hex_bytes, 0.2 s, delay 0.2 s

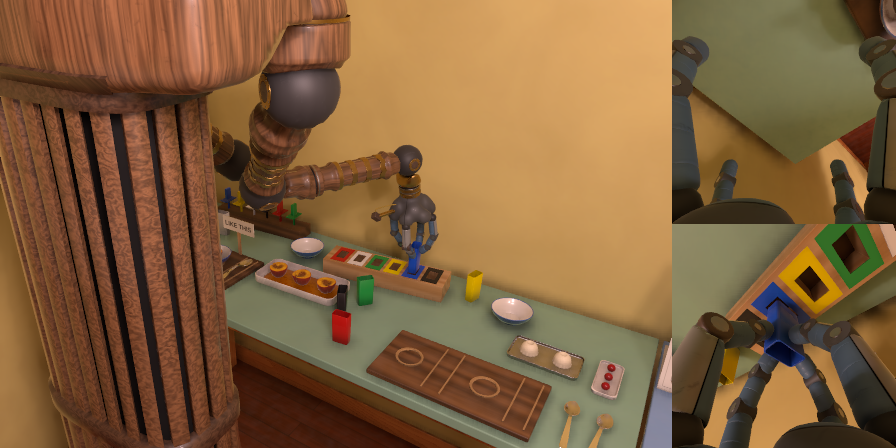R 240 764 1444, 16 98 10, 41 -16 90, 41, tips 0 -30 179, 21 0 179, 0 31 179, -19 0 179. L -551 748 1694, 0 100 0, 86 0 -51, 195, tips 0 110 179, 110 0 179, 0 -110 179, -110 0 179. Base. Camera 898, 0 43 90, 100 -1 0

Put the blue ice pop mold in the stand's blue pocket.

8087F6840800800800DD4800800800800800800800800800800800800800800800800800800000800800800800800800800800800800800800800800800
